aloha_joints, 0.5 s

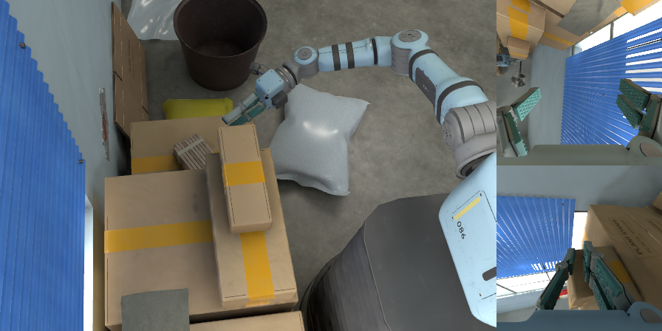R joints -14 70 83 -19 35 -9, 458 -431 805, 85 47 -24, -21 -12 -97, 14. L joints 48 39 89 88 -85 -31, 531 241 981, 53 -75 -38, 80 60 -6, 120. Torso joints 176. Camera 576 190 1773, -13 -45 -88, -99 14 7
[0.831, 0.674, 1.546, 1.535, -1.491, -0.541, 1.00, -0.250, 1.214, 1.447, -0.337, 0.610, -0.160, 0.12, 0.176]

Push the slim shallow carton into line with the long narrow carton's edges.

[0.830, 0.676, 1.545, 1.537, -1.490, -0.542, 1.00, -0.316, 1.190, 1.728, -0.439, 0.358, -0.074, 0.12, 0.176]
